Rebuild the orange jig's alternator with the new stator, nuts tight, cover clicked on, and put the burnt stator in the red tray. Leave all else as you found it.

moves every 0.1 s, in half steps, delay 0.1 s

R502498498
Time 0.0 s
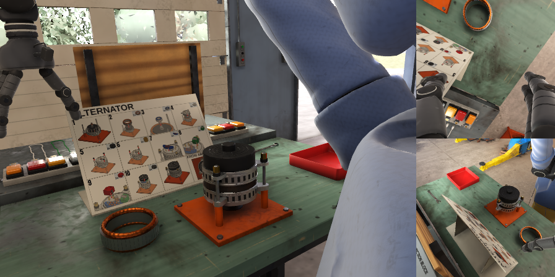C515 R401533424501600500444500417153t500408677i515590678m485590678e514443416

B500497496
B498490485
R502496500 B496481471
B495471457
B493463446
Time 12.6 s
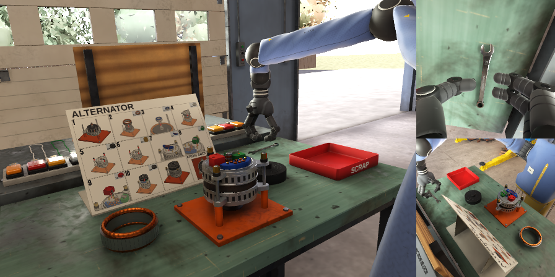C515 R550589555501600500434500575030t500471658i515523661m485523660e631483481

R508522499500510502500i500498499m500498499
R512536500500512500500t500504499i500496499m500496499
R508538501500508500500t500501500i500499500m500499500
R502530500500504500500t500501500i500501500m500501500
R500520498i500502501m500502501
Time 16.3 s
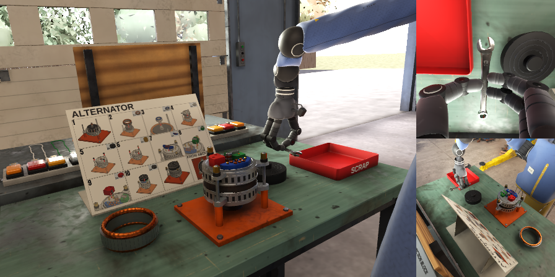C515 R559582499496600507417500445007t500483658i515512660m485512660e664469468

R513488388500438500500e545492480
R508492381500432502500e537490479
R501496376498426502500e531492482
R494502371498420502500e519496491
R486508369498414502500e503498495
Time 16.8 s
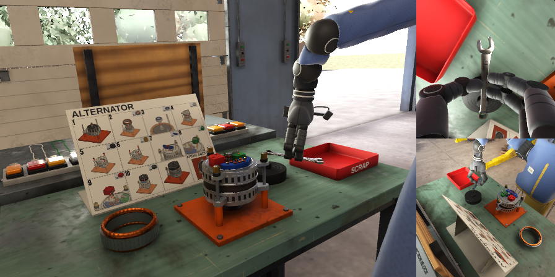C515 R562581468490599505466501406007t500483658i515512660m485512660e675466462

R476510372498414502500e488496502
R471514379496416503500e470494505
R471514391496424501500
R477512411496438501500
R482514432498454500500
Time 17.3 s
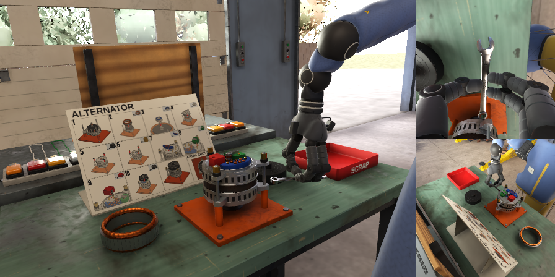C515 R556585437489599496539501408007t500483658i515512660m485512660e669462461

R488520453498466500500
R490530467498478500500e474512517
R493534485e483518517
R497534494498498500500e489520518
R500528498
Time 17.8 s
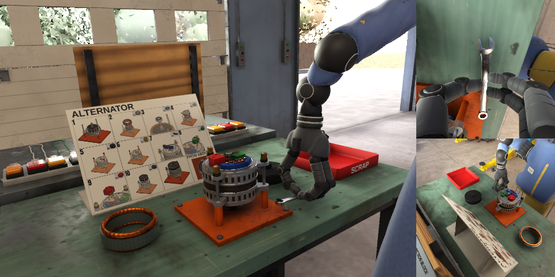C515 R554593428490599493558500419007t500483658i515512660m485512660e659463464

R500520498
R498508498
hold
hold
hold
R500500498498500498500t500502499i500499499m500499499
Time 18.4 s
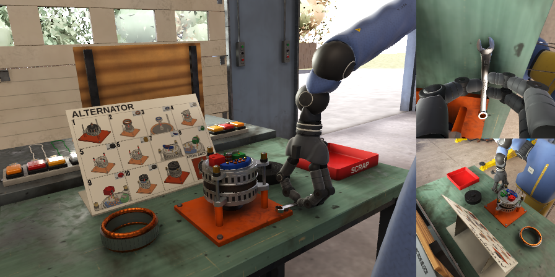C515 R554596428490599492559500419007t500483658i515512660m485512660e657465466

R500500498493500495500t500501500i500499500m500499500
R500504498t500499500i500502500m500501500
R498508498t500497500i500503500m500503500
R500512498500498500500t500495500i500505500m500505500
R500512498t500492500i500509500m500509500
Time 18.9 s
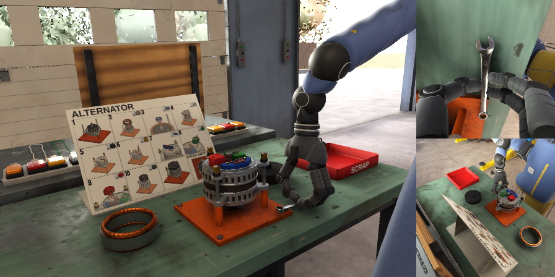C515 R554597428492599489558496419009t500482658i515513660m485513660e657467468

R498506498t500493500i500509500m500509500
Rt500497500i500506500m500506500
Ri500504501m500502500
Rt500502501
Rt500507500i500498501m500496500
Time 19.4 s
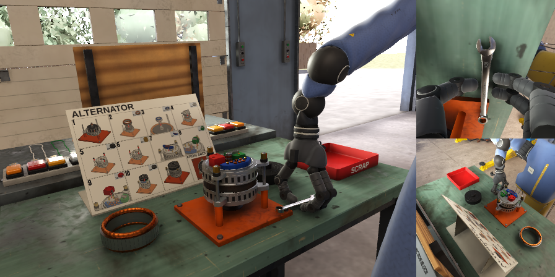C515 R554599428492599489559496420025t500475658i515522659m485523660e656468469

Rt500506500i500496501
Rm500496500
Rt500503500i500496500m500495500
Ri500496500
Rt500503500i500496500m500495500
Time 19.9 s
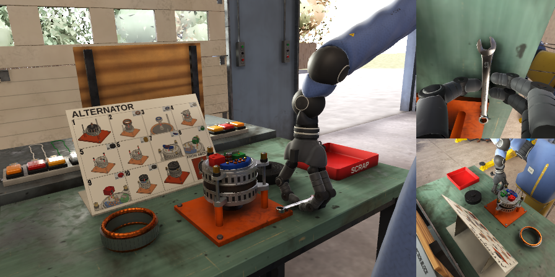C515 R554599428492599489559496419013t500482658i515518659m485517660e656468469

Rt500498500i500496501m500501500
Rt500501499i500499500m500499499
Rt500506496i500496498m500495497
Rt500512493i500493496m500491495
R500496498502500498500t500512493i500492495m500490495
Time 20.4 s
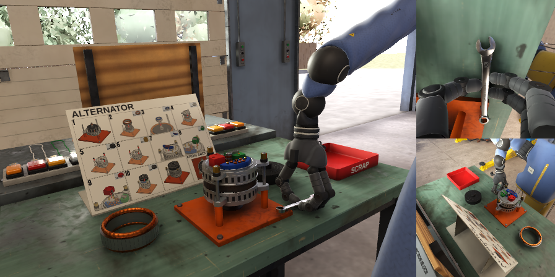C515 R554599428492599489559496419010t500483658i515515659m485515659e656468469

R497478496508498488500t500511494i500491496m500490496
R495462493513498480500e434438459
R495470493509500482500
R499488496
hold
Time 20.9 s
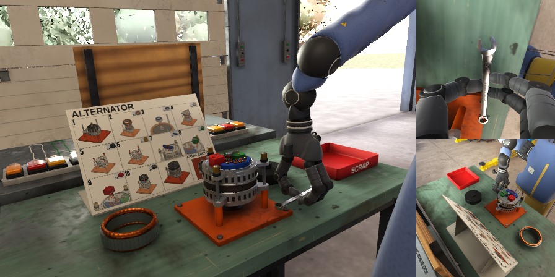C515 R553594428502600495559495420008t500484657i515515659m485514659e646459462

R502498500
hold
R497498496502500500500
R497486496
R500464498
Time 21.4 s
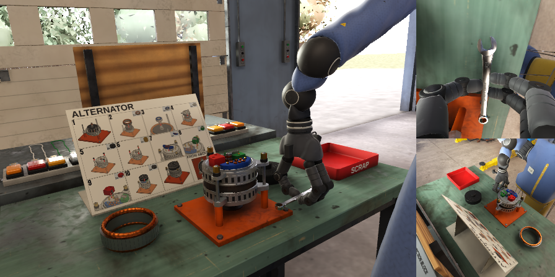C515 R554594428503600496559495419008t500484657i515515659m485514659e645458462

R498436498e532474472
R493408497e537462457
R485390494500502498500e534458452
R475380496500506498500e522458450
R453388500500510498500e496460454
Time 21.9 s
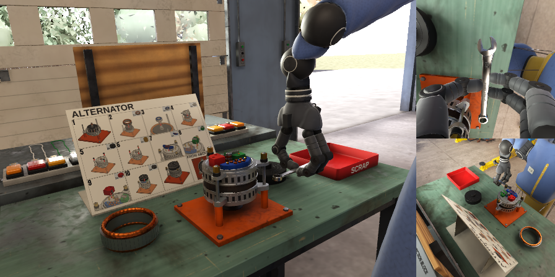C515 R552572428503600496558495419008t500484657i515515659m485514659e653450453

R429412500500514498500e460468468
R407442502500520498500e428478482
R390468507500524500500e406488496
R383484516500528500500e397498503
R380490524500530500500e395506504
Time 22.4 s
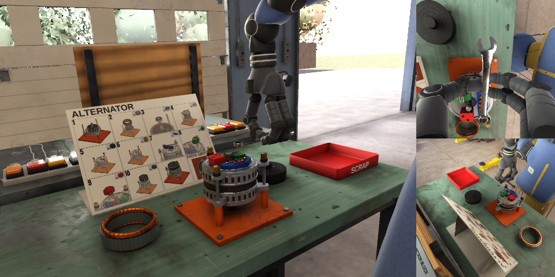C515 R529555430503600495543494410008t500484657i515515659m485514659e640442445

R385492530500528502500t500510495i500491495m500490495e401512503
R388494533502528502500e405514502
R388498533502528502500e401518501
R384506532502528502500e396524499
R385512528502528502500e398530499
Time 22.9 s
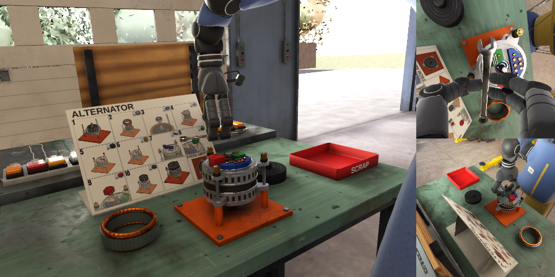C515 R498554438502600494518494402008t500484657i515515659m485514659e611445444

R400514521502524502500e413530499
R423514513502518502500e433528501
R451512508503512504500e458522503
R472508503503508504500e479514506
R490504500
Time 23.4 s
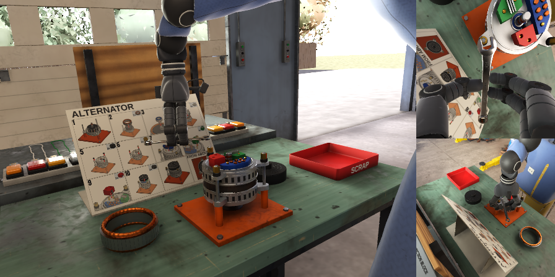C515 R477558443501600494500494400008t500484657i515515659m485514659e590451443

hold
R500498498
hold
R496506499500502500500
R492522499
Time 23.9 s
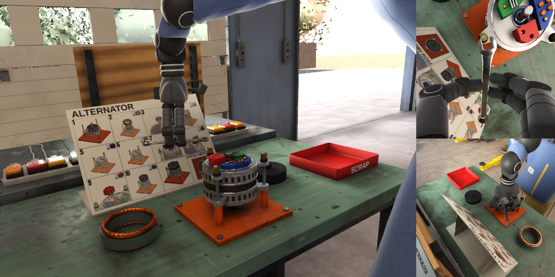C515 R477558443500600495500495400008t500484657i515515659m485514659e589451443

R492532499
R498530498
R504518497
R508506497
R506500501500506500500
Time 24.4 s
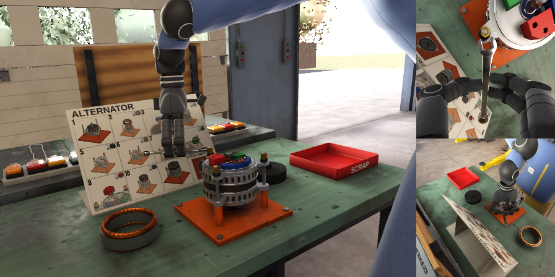C515 R476565444500600495499495400008t500484657i515515659m485514659e587455447

R504500510500512500500
R503498516500518500500
R505498517500524500500
R509498517500526500500
R511498514500522500500e510508512
